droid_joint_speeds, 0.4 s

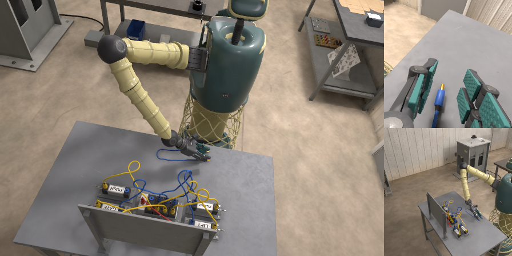R joints 132 39 16 132 37 -25 36, 511 -82 72, -7 83 -56, 100 8 0, 41. Torso joints 641. Base. Camera 1301 -243 1299, -61 5 -79, -6 99 11

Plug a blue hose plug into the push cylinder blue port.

[-0.22, 0.04, 0.08, -0.05, 0.00, 0.09, -0.12, 0.75, 0.001, 0.000, 0.000, 0.000]
